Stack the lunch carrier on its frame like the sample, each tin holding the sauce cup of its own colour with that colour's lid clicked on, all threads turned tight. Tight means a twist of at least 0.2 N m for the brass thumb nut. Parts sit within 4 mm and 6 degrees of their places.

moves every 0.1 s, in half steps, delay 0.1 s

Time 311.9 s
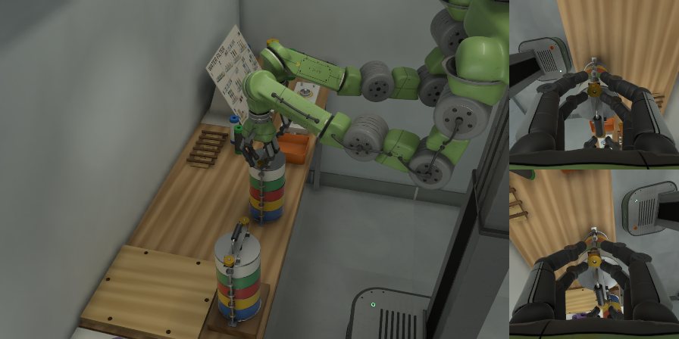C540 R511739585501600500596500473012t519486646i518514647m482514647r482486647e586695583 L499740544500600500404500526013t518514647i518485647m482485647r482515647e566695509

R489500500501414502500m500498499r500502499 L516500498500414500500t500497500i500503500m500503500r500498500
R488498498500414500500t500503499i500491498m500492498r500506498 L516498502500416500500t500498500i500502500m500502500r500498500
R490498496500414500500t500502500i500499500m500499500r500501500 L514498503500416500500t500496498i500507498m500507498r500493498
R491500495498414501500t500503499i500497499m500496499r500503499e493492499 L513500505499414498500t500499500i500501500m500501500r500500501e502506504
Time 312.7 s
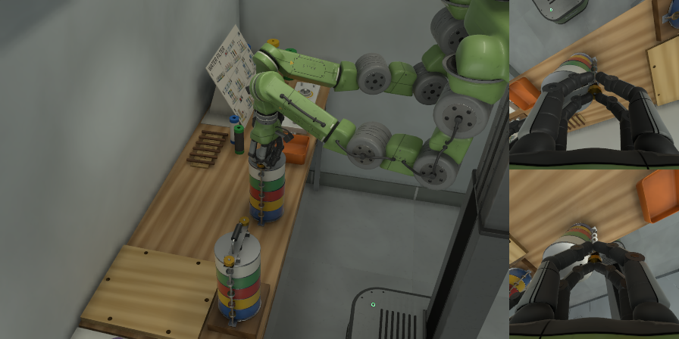C540 R506741584499600500572501570003t519490646i518509646m482507645r482493645e583691582 L504741545499600500428500431000t518508645i518493645m482492644r482509644e569700509

R518530508499608498500t500499500r500495502e510532504 L487528490499606498500t500503502i500496502m500496503r500502503e497504497
R519530505501616497500m500505503r500495503 L484528494497616497500t500502501r500503503
R518528501501616497500m500507504r500494504 L483528496496616495500m500495504
R518528497500616496500m500508504 L483528501497616497500m500494504r500504504
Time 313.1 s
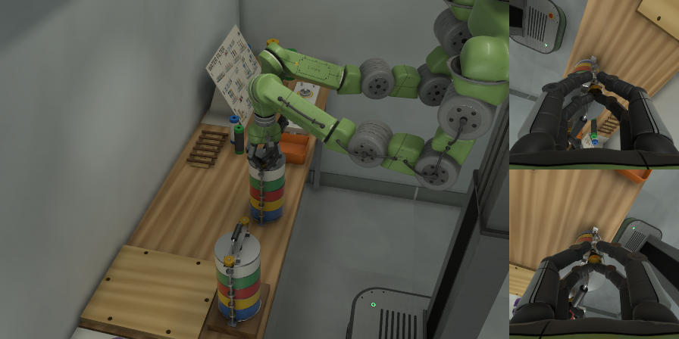C540 R510741585498600500600502496006t519489647i518511646m482506644r482493644e585696583 L501741543499600501400499505006t518511647i518490647m482493644r482509644e567697509

R518528492500616496500r500493504 L483528507497616497500m500493504
R518526491500616496500m500509505r500492505 L485526511495616498500m500493504r500505504e489476509
R514516488500616496500m500510505r500491505 L488516514495616498500m500492505r500506505
R510504487500602494500m500511505r500490505 L493504514496602500500r500508505
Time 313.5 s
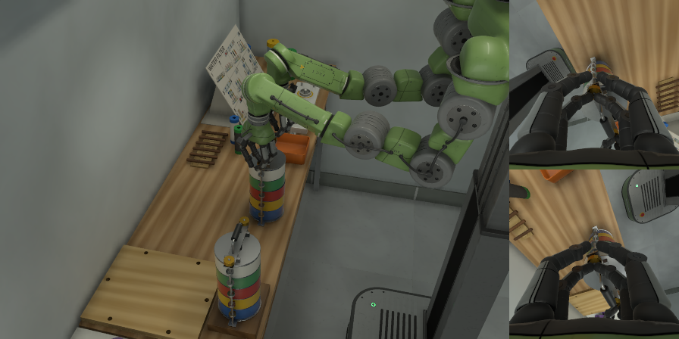C540 R513741584498600500563501422006t519489646i518511646m482507645r482493645e587701582 L497741545500600501438499578006t518511647i518489647m482492645r482507645e564691510

R503496497500522496500m500512505r500489505e497506497 L502496504497522499500m500492505e503484501
R497490508501438497500m500512505 L510492492500436500500m500491504r500510504
R493492509501398497500r500491503 L516492487500396500500r500508502
R492494508502388499500m500506502r500500499 L520494485498388501500m500496501r500503500
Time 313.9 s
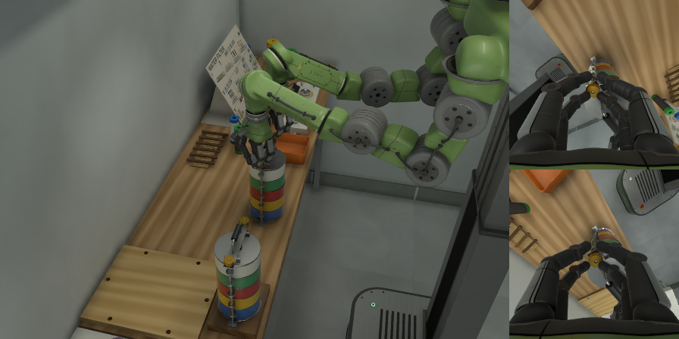C540 R512740584500600500580500440006t519489646i518511646m482517649r482483649e586699582 L498740545501600500420500560006t518511647i518489647m482484650r482515650e565691509

R492496506500388500500m500501500r500505498 L521496489498388501500m500501499r500497498
R488498503500386500500m500494497r500506497 L522500495500386500500m500505497r500495497
R487500499501386502500m500492497 L520500501500388500500m500505497
R485502495498386501500 L517502504499388498500
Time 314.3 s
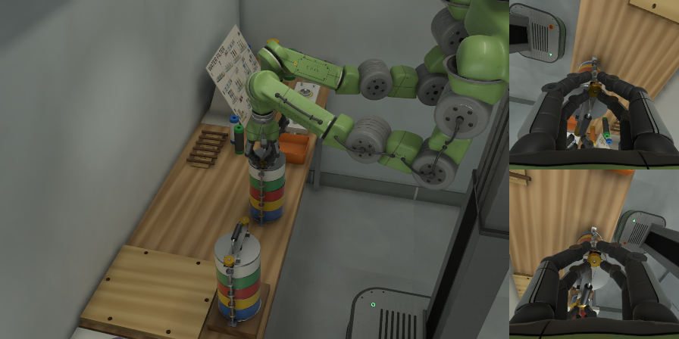C540 R509740585500600500598500521006t519489646i518511646m482514648r482488647e584693583 L502740544500600500402500480006t518511647i518489647m482487647r482512647e568697509

R486506493498388501500m500497499r500501500e488474498 L515508509499386498500
R490514491501404502500e496488500 L513516510500402500500e503518503
R501522497501482502500e500510500 L504522500500482500500e502504499
R512532508500566500500e506530504 L496530491499566498500e496496495
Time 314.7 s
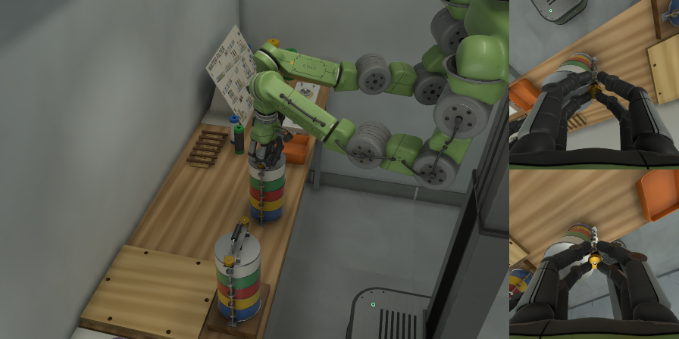C540 R506740584499600500572501569006t519489646i518511646m482512646r482489646e583690582 L504741545499600501428500431006t518511647i518489647m482489646r482511646e569700509

R517534510499606498500 L489530489498606496500r500500501
R518532506501616497500 L484530492497616497500
R518532501501618497500r500502501 L483530496497616497500m500499502
R519532499500618496500e520536496 L483530501497616497500r500499502e496498502
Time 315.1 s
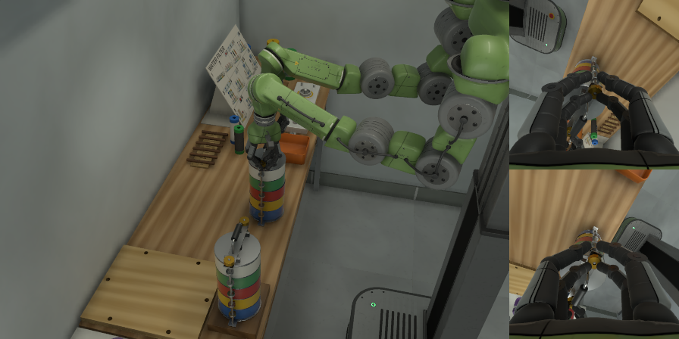C540 R510741585498600499600502496006t519489646i518511646m482511645r482488646e585696583 L501741544499600501400499504006t518511647i518489647m482490645r482511645e567696509

R519532494500616496500e517532495 L483530505494618496500
R516530491500616496500m500500502 L484528509494618496500m500499503r500499502
R514518486500616494500r500502502 L488518514495616498500m500499503
R510506487500600494500 L493506514497600499500r500500502
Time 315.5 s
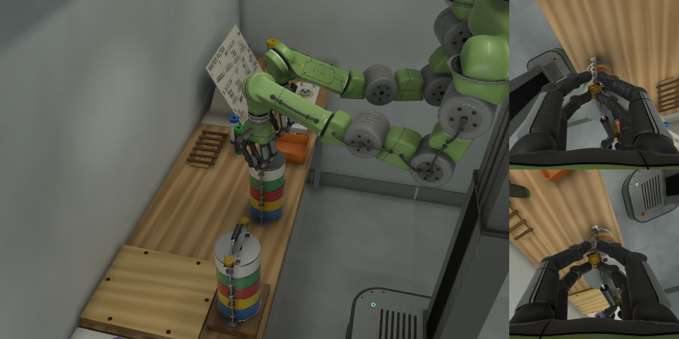C540 R513741583498600499563501422006t519489646i518511646m482511646r482488646e588700582 L497741545500600500437500578006t518511647i518489647m482490646r482510646e564690510

R503500497502522495500m500500502 L499498503497522499500
R496494506501438497500 L507492491498438501500m500498502
R493492509501398497500 L514492486498398501500m500498501r500502501
R495492509500396500500r500499499 L519492488500396500500m500499500r500501500
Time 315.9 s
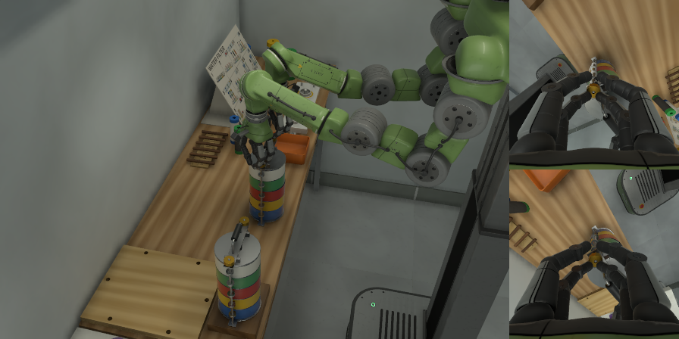C540 R512740584500600500580500440006t519489646i518511646m482511648r482490648e587697582 L498740545501600499420501560006t518511647i518489647m482488648r482511648e565691510

R500494504500434500500m500500499 L514494492500434500500m500501499r500500499
L507498497500476500500
R502500499 Lm500501499r500500499
Lm500500499
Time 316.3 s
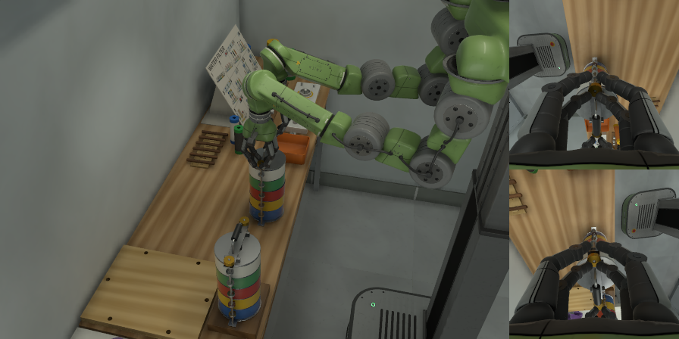C540 R511739585500600500594500466006t519489646i518511646m482511647r482489647e586695583 L499739544501600500406501534006t518511647i518489647m482489647r482510647e566693509

hold
hold
R498500501500452500500 L510500498500454500500
R492502501500404500500 L516502498500406500500
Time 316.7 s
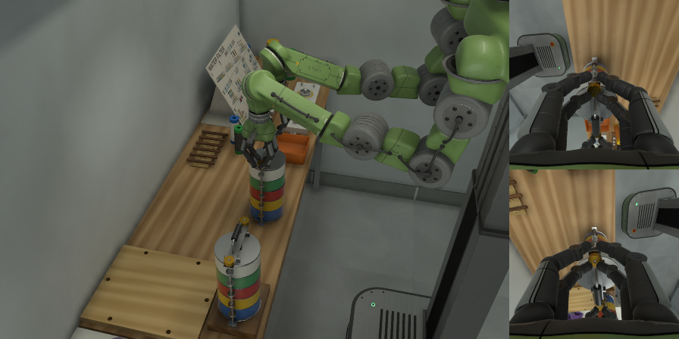C540 R511740585501600500598499479006t519489646i518511646m482511647r482489647e586694583 L499740544501600500402501521006t518511647i518489647m482489647r482511647e566694509

R487500499499388503500 L517502499500390500500
R485500495499388503500 L519502503500388500500
R486506493500388500500e491490499 L518508508500386500500e505520502
R490514491500402500500 L515516509500402500500e503516503
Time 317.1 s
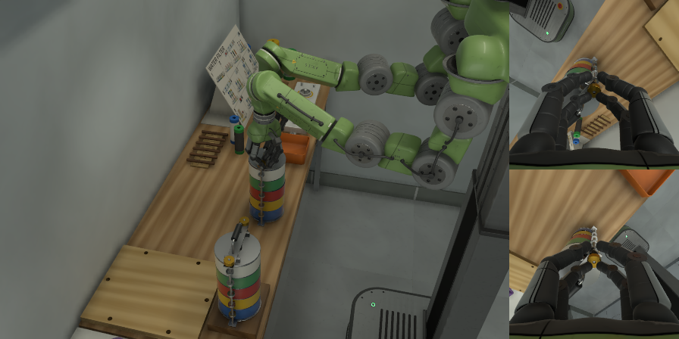C540 R507740584500600500581500559006t519489646i518511646m482511647r482489647e583690583 L503741544500600501419501441006t518511647i518489647m482489647r482511647e568700509

R499522498500480500500 L503522501500482500500
R511532506500566500500 L494530492499566498500
R516534508500608500500e517536504 L487532490497606497500e493502499
R518534506499616498500 L484532494497616497500
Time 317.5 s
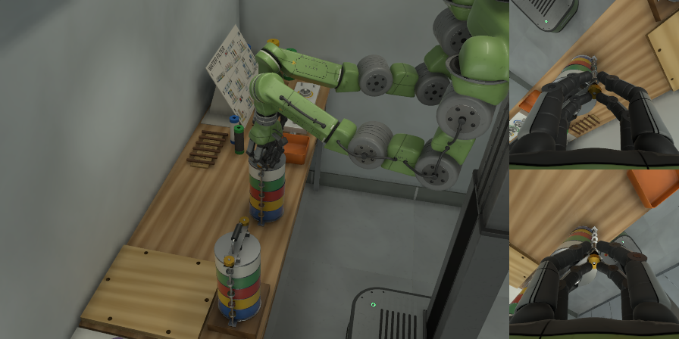C540 R508741585499600499593502537006t519489646i518511646m482510645r482489646e584692583 L502741544499600501407499463006t518511647i518489647m482490645r482511645e567699509

R518532501501616497500 L481532497496616495500m500499502r500500502
R518532497500616496500m500501502r500500502 L481530501494616496500
R517532493500616496500 L483530505495616498500m500498503
R516530491500616496500m500502502 L484530509497616497500
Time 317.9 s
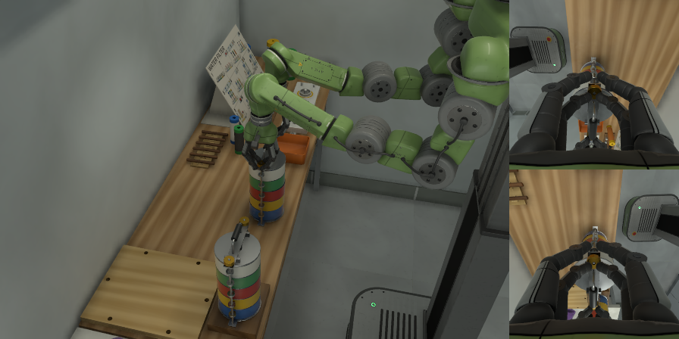C540 R512741585497600499589502455006t519489646i518511646m482510645r482489646e587698583 L499741544499600501411499545006t518511647i518489647m482489645r482511646e565695509

R514520488501618493500m500502503 L488518512497618497500r500501503
R510508487500602494500r500500502 L490508513496602500500
R502500499500522496500r500500502e500512496 L498500505496522500500e503478503
R495494509500438496500 L508494492498438501500
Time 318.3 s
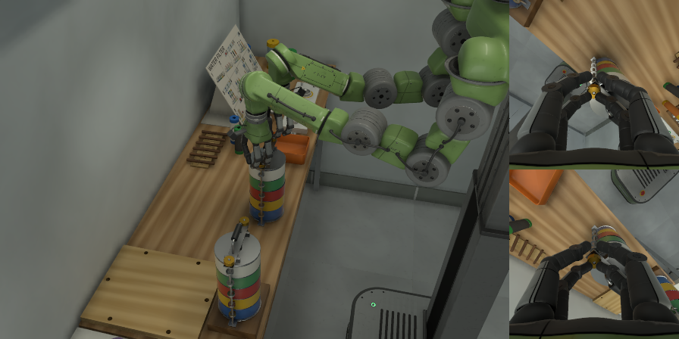C540 R513740583498600500552501414006t519489646i518511646m482511647r482490647e588702582 L496741546500600500449501586006t518511647i518489647m482488647r482509647e564689511

R492492512501396497500 L514492488500398500500m500499501r500503501
R493494509502388499500r500500499 L519494488500388500500
R492496506501388502500m500500499 L522496491498386501500m500501499r500500499
R488498503501388502500m500499499 L522500495498386501500
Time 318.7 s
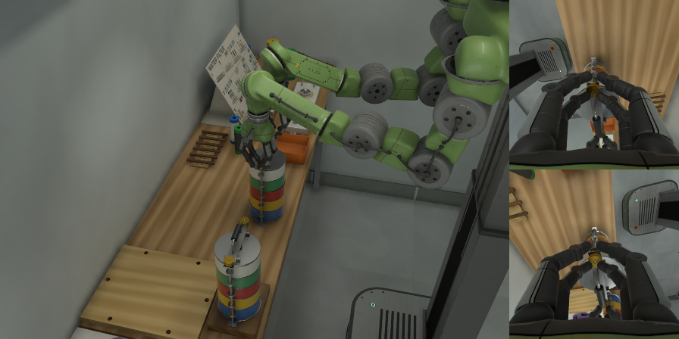C540 R510740585500600500598500478006t519489646i518511646m482512648r482489647e586696583 L499740544500600500403501522006t518511647i518489647m482488648r482512648e566694509

R487500499500386500500m500499499 L519502499500388500500
R485502495500386500500 L517502504500388500500r500500499
R485508491498388501500 L516508506500388500500
R490514491498404501500e493494499 L514516507500402500500e503520503
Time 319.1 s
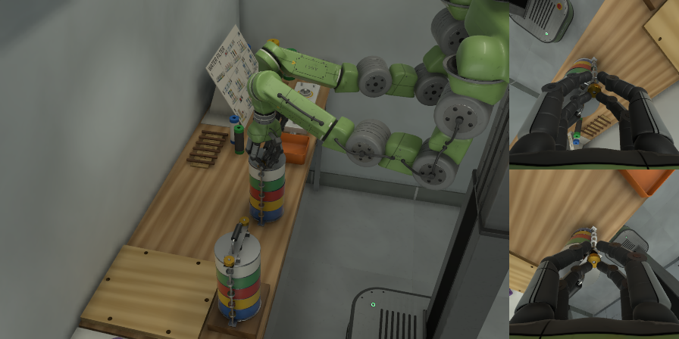C540 R507741584501600499581500559006t519489646i518511646m482511647r482489647e583691583 L503741544500600500419500442006t518511647i518489647m482489647r482511647e568700509

R502522499501482502500 L504522500499480498500e502502499
R511532506501566502500 L495532493499566498500e497494497
R516534508500606500500 L487532490499608498500
R518534506501616497500 L484532494497616497500r500499501
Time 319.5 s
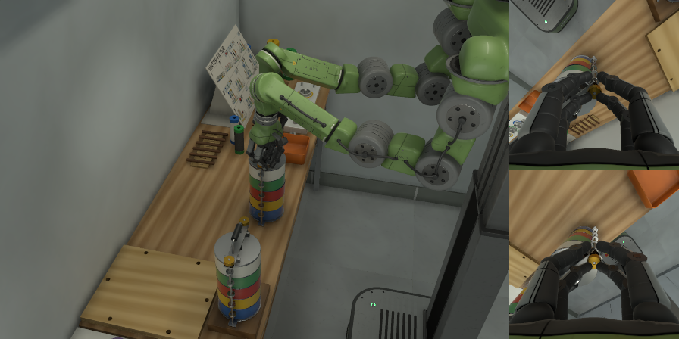C540 R508741585498600499593502537006t519489646i518511646m482510645r482488646e584695583 L502741544498600501407499463006t518511647i518489647m482490645r482512646e568698508

R518534501500616496500 L481532497494616496500
R519532499500616496500 L481532501496616495500r500498502
R517532495500616496500m500501502 L483532505497616497500m500498502
R516530491500618496500r500501501 L484530509495616498500m500499503
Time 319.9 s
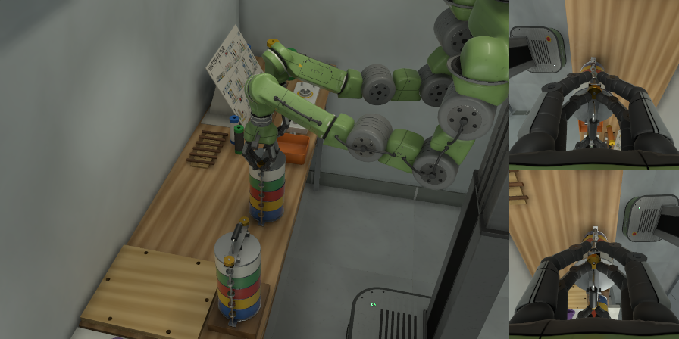C540 R512741584497600499589502455006t519489646i518511646m482510645r482488646e586701583 L498741544499600502411498546006t518511647i518489647m482489645r482511646e566693509

R514520488500616494500m500501503r500501502 L488520512495616498500
R511508489501600493500m500502503 L490508513495602498500
R502500499502522495500 L500500504497522499500
R495494509501438497500 L508494492498436501500r500500501
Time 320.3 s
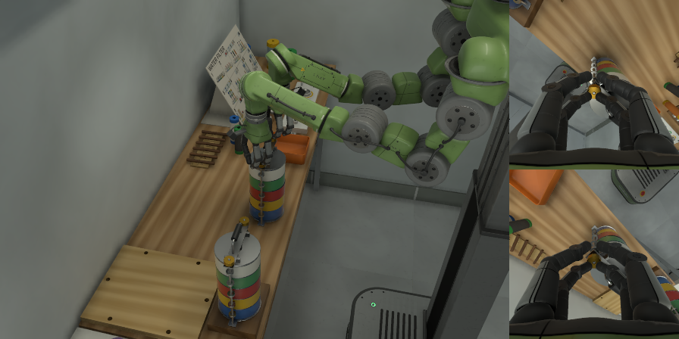C540 R513741583499600500552501414006t519489646i518511646m482511647r482490647e587703582 L496741546501600500449500586006t518511647i518489647m482489647r482510647e564688511

R492494512501398497500e497484503 L514494488501396502500e512514493
R493494509500388500500 L519494488501390502500r500501500
R492496506500386500500m500500499r500500499 L522496491500388500500m500501499r500501499
R490498502500386500500m500499499 L522498495500386500500
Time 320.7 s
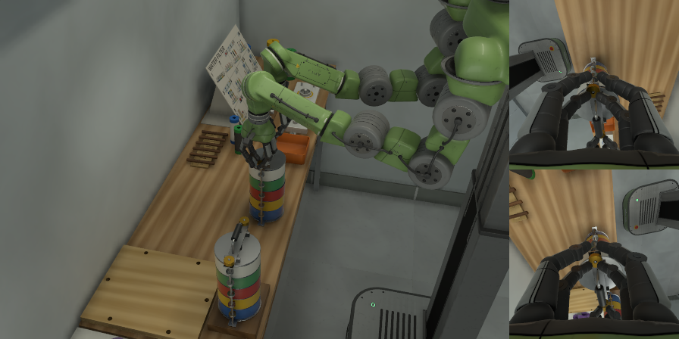C540 R510740585500600499598500478006t519489646i518511646m482512648r482490647e585698583 L499740544500600500403500523006t518511647i518489647m482489648r482511647e567693509

R487500499501388502500m500499499 L520502501499386498500
R485502495501388502500 L517504504499386498500m500500499
R486508493500388500500 L516508506500388500500
R490514491500402500500 L514516507500404500500
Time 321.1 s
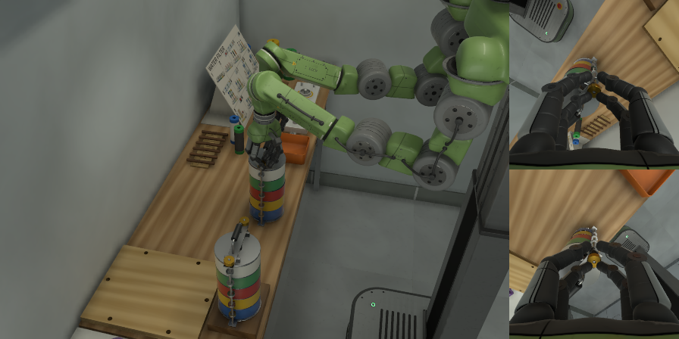C540 R507741584500600499581500559006t519489646i518511646m482511647r482490647e583693583 L503741544500600500419500441006t518511647i518489647m482489647r482511647e569699509

R502522499501482502500 L505522502499482498500
R511532506501566502500r500499500 L495530493499566498500
R516534508500608500500 L488532492499606498500m500499501r500500501
R518534506499616498500r500499501 L484532494497614497500
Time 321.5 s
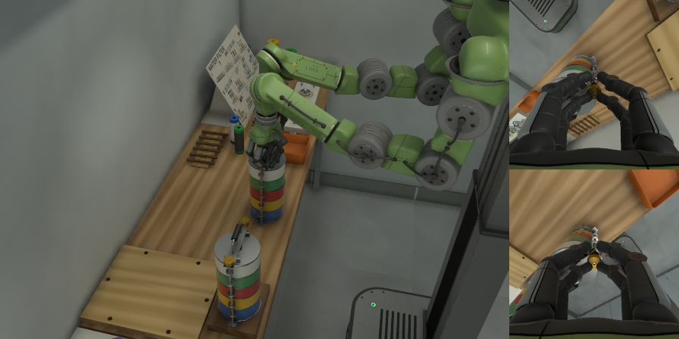C540 R508741585498600499593502537006t519489646i518511646m482510645r482489646e583696583 L502741544498600501407498463006t518511647i518489647m482490645r482512645e568699509

R518532501498616496500 L483530496496616495500m500498502
R517532499500616496500m500501502r500500502 L483530501496618495500r500499502
R517532495502616495500 L483532505495618498500m500497503
R516530491502616495500m500501503 L486530508495616498500r500499502
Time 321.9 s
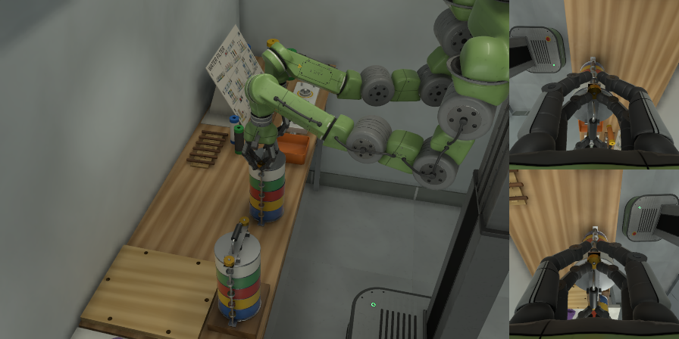C540 R512741585497600499589502455006t519489646i518511646m482510645r482489646e586702583 L498741544498600502411498546006t518511647i518489647m482490645r482511646e566694509

R514520488500618496500 L488518512495616498500r500499502
R511508489500602496500m500502503r500500502 L490508513495600498500m500497503r500499502
R502500499500522496500r500500502e500510496 L499500503497522499500m500496503e503482501
R495494509500436496500m500503502 L507494491498438501500
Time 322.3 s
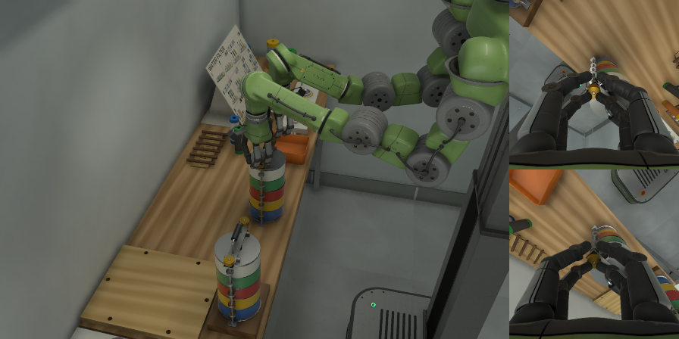C540 R513741583498600500552501414006t519489646i518511646m482511647r482490647e587705582 L496741546500600500449500586006t518511647i518489647m482489647r482510647e564689510

R492494512501398497500 L514492488498398501500
R495494509502398499500r500500499 L519494488500396500500r500501500
R500494504501434502500m500500499 L514496492500434500500m500501499r500501499
R503496501501476502500m500499499 L507498497500476500500m500502498
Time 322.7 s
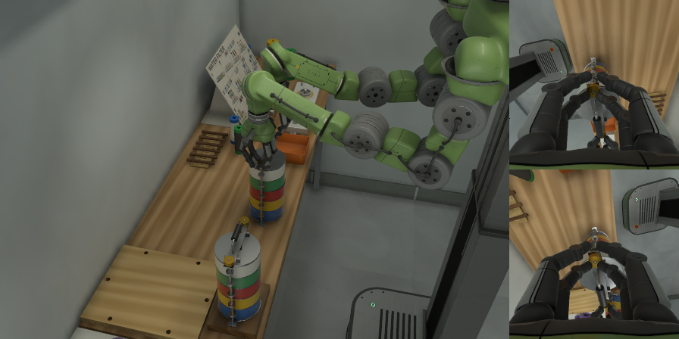C540 R511740585499600500593500464006t519489646i518511646m482512648r482489647e586700583 L498740544500600500407500536006t518511647i518489647m482487649r482511647e566693509

Lr500500499
Rm500499499 L502500499m500501499
hold
R500500500500494500500 L504500498500494500500
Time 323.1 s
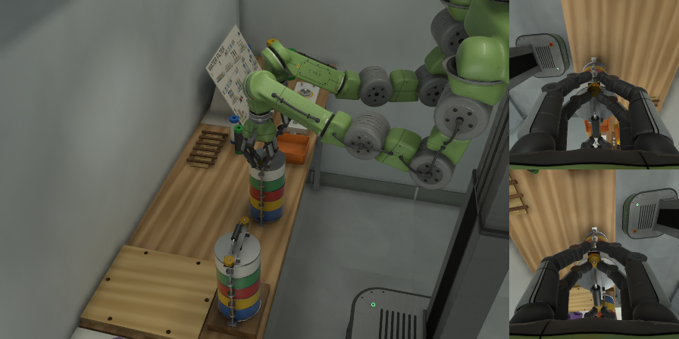C540 R511740585499600500594501466006t519489646i518511646m482511647r482489647e586700583 L499740544500600500406500535006t518511647i518489647m482489647r482511647e566692509

R496500500500454500500 L510502498500454500500
R489500500500410500500 L518502497500410500500
R486500497500390500500 L522500500500390500500
R485500495500388500500 L519502503500388500500
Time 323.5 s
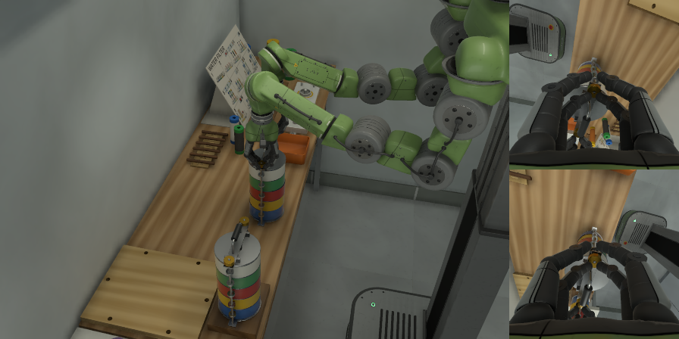C540 R509740585500600500598500521006t519489646i518511646m482511647r482489647e584697583 L501740544500600500402500480006t518511647i518489647m482489647r482511646e568697509

R488508492498388501500 L516508508500388500500
R490516491498404501500 L515516509500402500500e500522506
R499522498501482502500 L505522502499480498500e500504500
R512532508501566502500 L494532492499566498500e498494496
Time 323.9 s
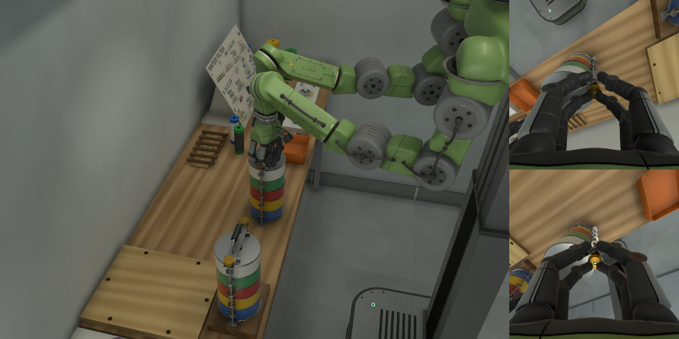C540 R506741584499600499572501569006t519489646i518511646m482511646r482490646e582694582 L503741545499600500428499431006t518511647i518489647m482490646r482511646e569700509

R519534509500606500500m500500501 L487532490499608498500
R519534505500616496500r500499501 L484532492497616497500m500498502
R518534501500618496500 L481532497494616496500r500500502
R518532497500616496500m500502502r500500502 L481532501494616496500
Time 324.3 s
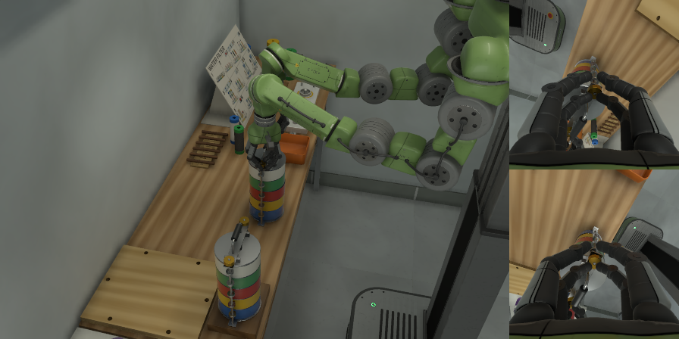C540 R510741585497600499600503496006t519489646i518511646m482510645r482489645e584700583 L500742544498600501400498504006t518511647i518489647m482490645r482511645e567696509

R517532493500616496500m500502503 L483532505497618497500
R515530489500616494500e512528493 L484530509497616497500m500497503
R514520486500616494500 L488518512495616498500r500501503
R510508487501602493500m500503503r500500502 L490508513495602498500
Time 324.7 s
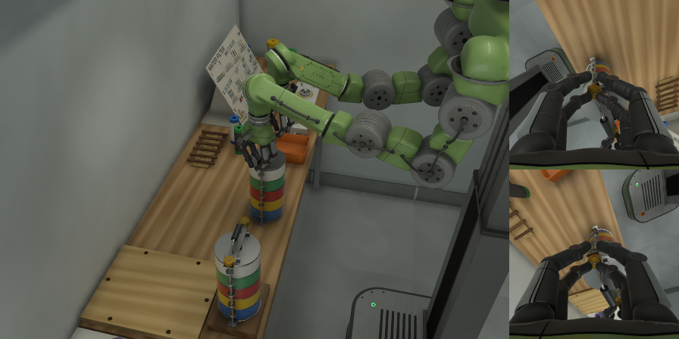C540 R513741583497600500563501422006t519489646i518511646m482509646r482489646e587704582 L497741545499600501438499578006t518511647i518489647m482490646r482510646e564690510

R503500497502522495500 L500500504497522499500m500497503
R494494507501438497500m500504503r500499502 L508494492498438501500
R493494509499398498500 L516492487498396501500
R493494509500388500500r500499500 L521494487500388500500r500501500
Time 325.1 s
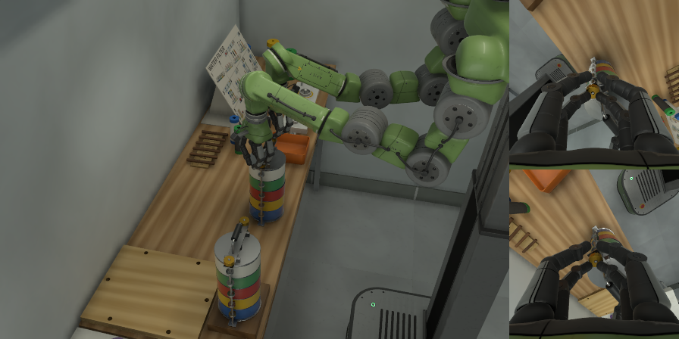C540 R511740584500600500580500440006t519489646i518511646m482512648r482488648e586701582 L497740545500600500420500560006t518511647i518489647m482487649r482511648e565690509

R492496506500388500500m500502500r500501499 L522498491500388500500m500501499r500500499
R488498503500388500500m500500499 L522500495500388500500
R487500499501386502500m500498498r500500499 L518500501500386500500m500502498r500500499
R485502495501386502500 L517502504500386500500
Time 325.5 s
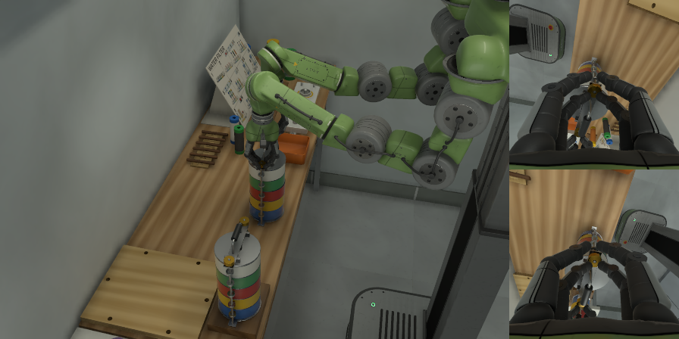C540 R509740585500600499598500520006t519489646i518511646m482512648r482489647e584695583 L501740544500600500402500480006t518511647i518489647m482488647r482511647e568697509

R485508491501386502500 L516508508499386498500
R490516491500404500500 L515516509499404498500
R502522499500482500500 L504522500500482500500e500512500
R512532508500566500500 L494532492500566500500e500498496
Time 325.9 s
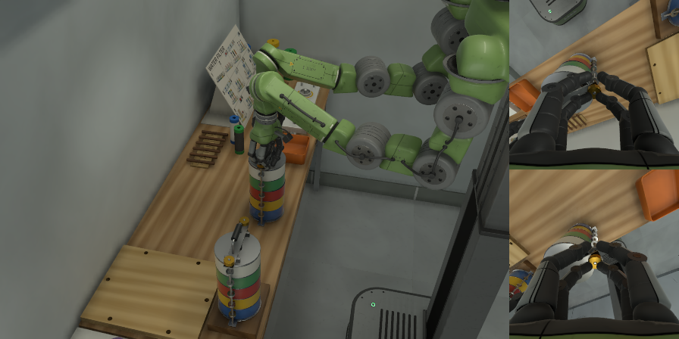C540 R506741584500600500572500569006t519489646i518511646m482511646r482489646e582692582 L503741545499600500427499431006t518511647i518489647m482490646r482510646e569701509

R517534510500606500500 L487532490498606496500m500499501
R519534505499616498500 L484532494496614495500
R518534501500616496500 L481532497497616497500
R518532497500616496500m500501502 L483532501497618497500r500500502
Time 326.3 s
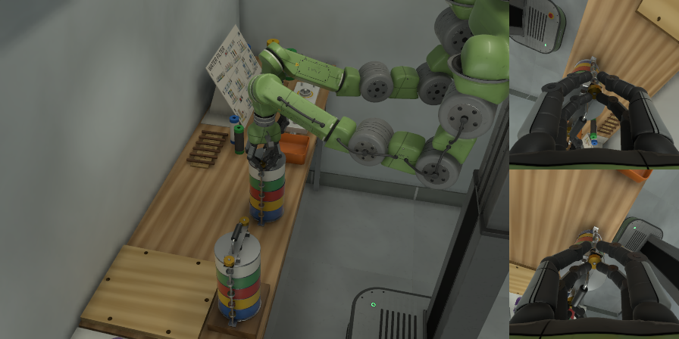C540 R510741585498600499600502496006t519489646i518511646m482510645r482488646e584698583 L500742544498600501400498504006t518511647i518489647m482490645r482511645e567696508

R518532492502618495500r500502502 L483532505495618498500m500498503
R515530489502618495500 L484530509495616498500
R514520486500616494500m500502503 L488518512495616498500
R510508487500600494500 L490508513495602498500r500501503
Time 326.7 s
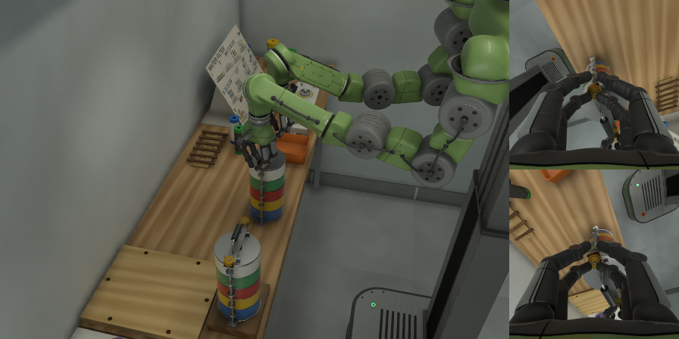C540 R513741583497600500562502422006t519489646i518511646m482510646r482488646e587704582 L497741545499600501438499578006t518511647i518489647m482490646r482511646e564691510

R503500497500522496500 L498500505497522499500m500497503
R496494506500438496500r500501501 L508494492498436501500
R493494509501396497500 L516494487500396500500r500503501
R492494508500388500500r500499500 L521494487500388500500
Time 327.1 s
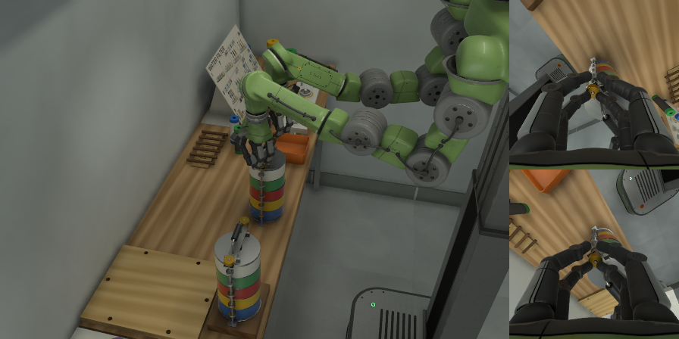C540 R512740584500600500580500440006t519489646i518511646m482512648r482490648e586700582 L497741545500600500420500560006t518511647i518489647m482487648r482511648e565692509

R492496506500388500500m500500499r500499499 L522496491500388500500m500500499r500500499
R488498503500388500500m500499499e492488501 L520500496498388501500m500502499e508518499
R487500499500386500500 L520502501498386501500m500502499r500499499
R484502498500386500500 L517502504500388500500m500501499
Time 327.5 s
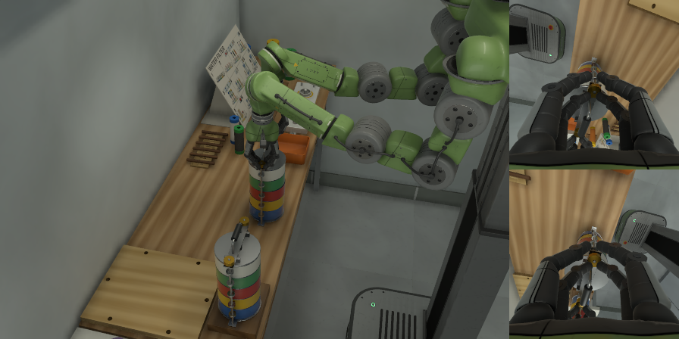C540 R509740585501600500598499520006t519489646i518511646m482511647r482489647e584696583 L501740544499600499402499480006t518511647i518489647m482488648r482511647e568697509

R486508493498386501500 L516508506502388499500
R490514491499404503500 L514516507501402497500
R501522497501482502500 L505522502499480498500
R511534506500566500500 L495532493497566499500r500501500
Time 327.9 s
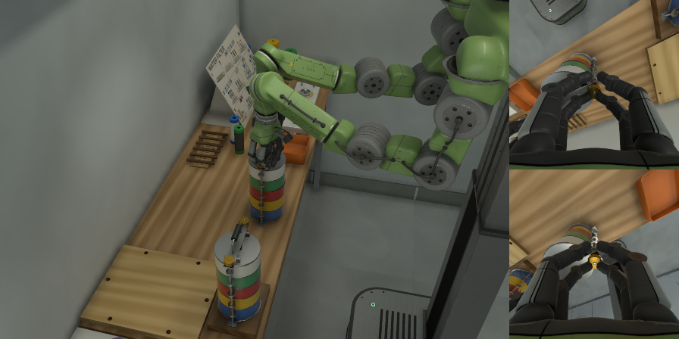C540 R506741584500600500572500569006t519489646i518511646m482511646r482489646e582693582 L503741545499600500428500431006t518511647i518489647m482490646r482511646e568701509

R516536508499608498500 L487534490497608499500
R518534506499616498500 L484532494497616497500
R518534501501616497500 L481532497496616495500m500498502
R518534497500616496500 L481532501496618495500r500499502
